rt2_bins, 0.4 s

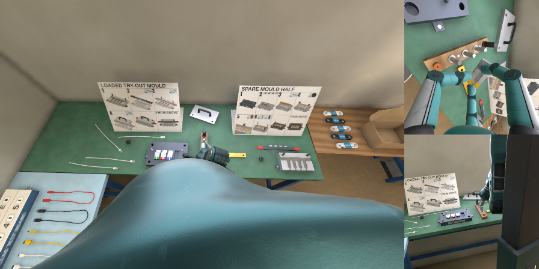R 366 -109 116, 58 -22 -79, 38 -78 50, 28, tips 0 -9 143, 25 14 151, -25 15 152. Base. Camera 93 -15 860, 45 -11 -89, -24 -97 0

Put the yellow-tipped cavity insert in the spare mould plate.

0 138 158 128 179 133 99 232 128 128 128 128 128 128 128 128 128 128 128 128
